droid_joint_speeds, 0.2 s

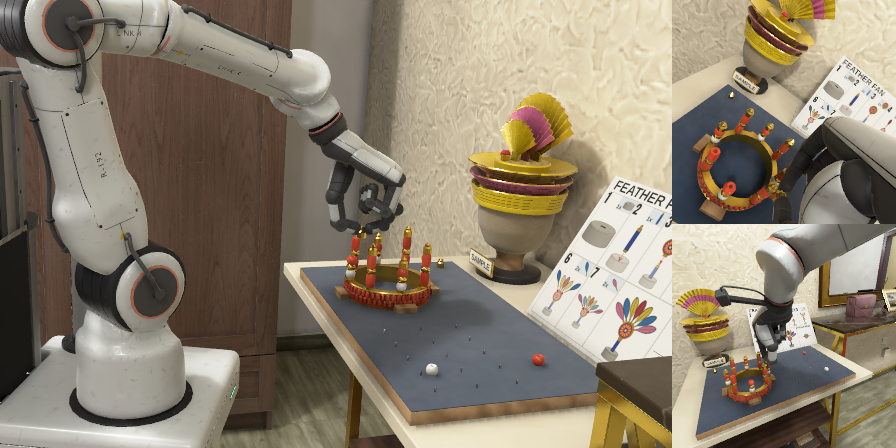R joints -50 -23 130 -40 51 31, 371 292 155, -1 0 -100, 95 33 -1, 0, tips 24 51 155, 26 80 157, 9 64 89, -14 60 80, -31 60 72. Torso joints 367. Camera 378 -963 527, -4 96 -27, 100 6 6

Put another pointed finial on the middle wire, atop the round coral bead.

[0.09, 0.04, -0.07, 0.66, -0.29, -0.98, 1.00, 0.000, 0.000, 0.000, 0.000, 0.000, 0.000, 0.000, 0.000, 0.000, 0.000, 0.000, 0.000, 0.000, 0.000, 0.000, 0.000]
